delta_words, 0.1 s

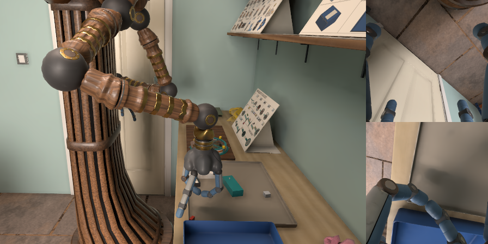R 74 535 828, 0 100 0, 86 0 -51, 1, tips 0 -11 161, 141 0 162, 0 10 161, -142 0 161. L -441 610 1896, 0 100 0, -1 0 -100, 195, tips 0 110 179, 110 0 179, 0 -110 179, -110 0 179. Base. Camera 611, 1 31 95, 100 -2 0

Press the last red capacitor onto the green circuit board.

R left 22 down 11 near 30 cw 9 open 2t500499502i505500496m500503502r496500497 L right 0 tipaway 0 B500500500
